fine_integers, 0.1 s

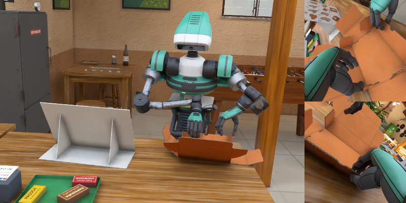R 410 104 827, 33 4 -94, 94 9 33, 0, tips 16 43 123, 21 57 125, 4 57 125, -12 56 122, -27 56 109. L 540 261 917, 7 5 -100, -11 99 4, 40, tips 15 -19 124, 21 -73 125, 4 -75 125, -13 -75 122, -28 -75 109. Base. Camera 2090 284 1461, -93 -24 -26, -26 96 4
40960,10400,82743,19390,21458,3698,0,1584,4261,12264,2071,5662,12453,374,5680,12465,-1232,5578,12197,-2733,5609,10896,53988,26145,91655,-1635,30638,739,4014,1527,-1873,12429,2080,-7306,12514,412,-7467,12504,-1274,-7484,12170,-2788,-7453,10912,0,0,0

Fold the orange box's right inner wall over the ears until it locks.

40973,10390,82635,19426,21458,3687,0,1746,5621,11712,2051,4946,12135,396,5314,12329,-1258,5306,12108,-2744,5684,10896,56071,27589,91521,-557,30291,1059,3255,1524,-2249,12427,2080,-6906,12514,412,-6967,12504,-1274,-6984,12170,-2785,-6986,10908,6,10,-1
